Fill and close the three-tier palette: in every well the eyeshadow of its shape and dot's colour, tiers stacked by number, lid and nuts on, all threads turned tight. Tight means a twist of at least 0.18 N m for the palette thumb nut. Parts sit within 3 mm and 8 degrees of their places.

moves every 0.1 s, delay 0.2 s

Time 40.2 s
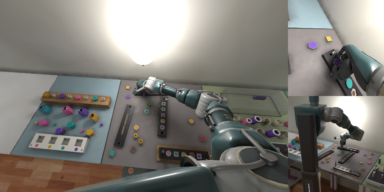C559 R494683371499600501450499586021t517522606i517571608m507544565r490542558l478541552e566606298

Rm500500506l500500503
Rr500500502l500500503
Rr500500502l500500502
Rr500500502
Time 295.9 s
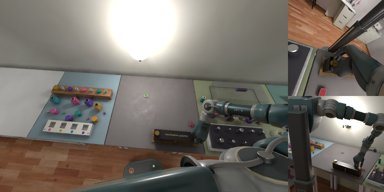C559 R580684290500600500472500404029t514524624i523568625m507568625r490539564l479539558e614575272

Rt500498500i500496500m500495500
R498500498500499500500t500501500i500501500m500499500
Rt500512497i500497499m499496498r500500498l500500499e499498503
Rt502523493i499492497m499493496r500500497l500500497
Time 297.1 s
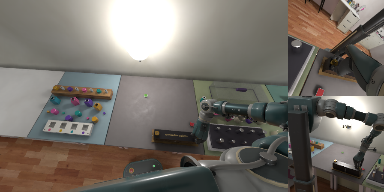C559 R580684290500600500465500406019t514530624i523563625m507564625r490540560l479540554e614574272

R497499498500528499500t505526491l500501498
R497499499501528500500
R497499499501528500500t508527490i498491497r499501499
R497499499500528500500
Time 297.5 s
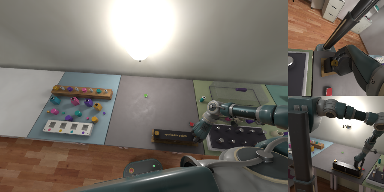C559 R580684289500600500433500425018t511530624i524562624m507565625r490541557l479541552e616572268

R497499500500527500500t509527490r499501499l500501499
R497499500500521500500
R497499500501514500500t510527490r500502499
R497499500501511500500
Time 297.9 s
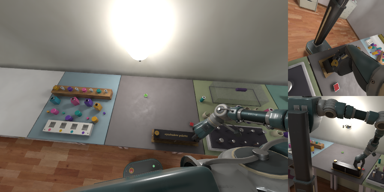C559 R580684290500600499412500452018t510530624i523561624m507565625r490542556l478542551e618569264

R497499500500510500500t512527490m498486494
R497499500500510500500
R497499500500510500500
R497499500501510500500t513527490
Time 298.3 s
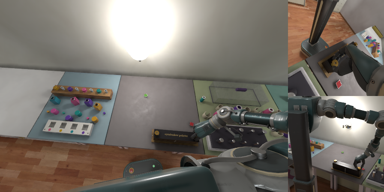C559 R580684290500600500407500464018t510530624i524561624m505564625r490543556l478542551e619567263

R497499500501510500500
R497499500500510500500
R497499501500510500500t514527490i498491497
R497499501500510500500
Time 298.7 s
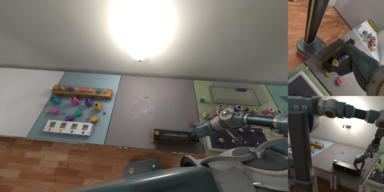C559 R580684290500600500403500476017t511530624i524561624m505564625r490543556l478542551e619566262

R499499499500500500500
hold
hold
hold
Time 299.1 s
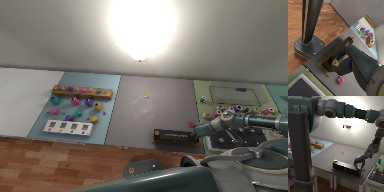C559 R580684290500600500402500478018t513530624i524561624m505564625r490543556l478542551e620566261

hold
R498499499500500500500t511525491m501489495
Rt505511497i499496499m500495498
R498499499500500500500t500499500i500501500m499500500
Rm499501500
Rt500499500i500502500m500502500
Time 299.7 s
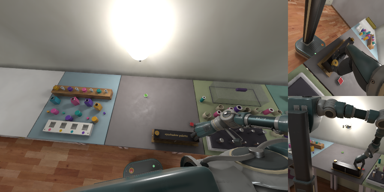C559 R580684289500600500403500478019t513529624i524562625m505564625r490543556l478542551e620566261

Rt501499500i500502500m500503500
R500495499t501497500i500504500m500504500
R500488500t502491499i500511500m501509500r500498504l500498504
R500478502t502490499r500499503l500499503
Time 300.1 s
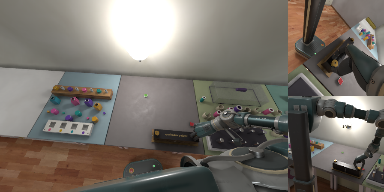C559 R580684290500600500402500478024t513526624i524564625m504567625r490543556l478542551e620566261

R499471505t501494500r500498507l501498506
R500468512m501502500r500499504l500499503
R501471516r500500504l500500503
R501479516r500500502l500500502
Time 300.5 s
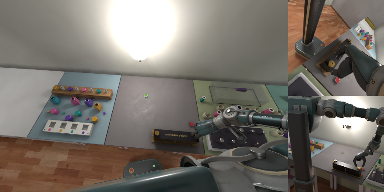C559 R580674291500600500402500478042t515517624i524574625m505575625r490541561l478540555e621559258

R500487511r500500502
R500493505r500500502
Ri499501501r500500502l501500501
hold
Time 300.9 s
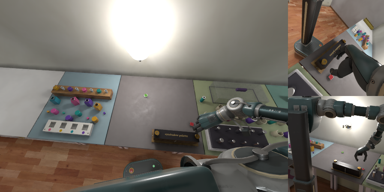C559 R581667297500600500402500478042t515518624i524575625m506575625r490541564l478539558e622557257

Rr500499501l501500501
hold
hold
R498500499
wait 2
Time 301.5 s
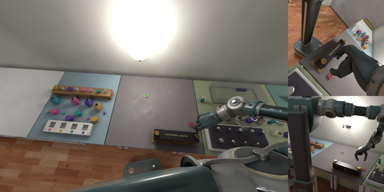C559 R581666297500600500402500478043t515518624i524576626m506575625r490540566l479539559e622557257

hold
hold
hold
hold
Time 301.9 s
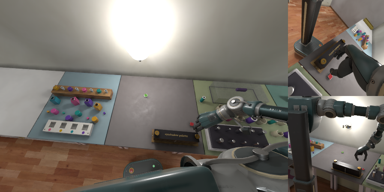C559 R580666297500600500402500478043t515518624i524576626m506575625r490540566l479539559e622557257

hold
hold
hold
hold
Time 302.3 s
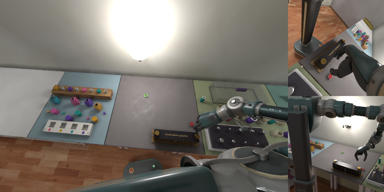C559 R581666297500600500402500478043t515518624i524576626m506575625r490540566l479539559e622557257

done
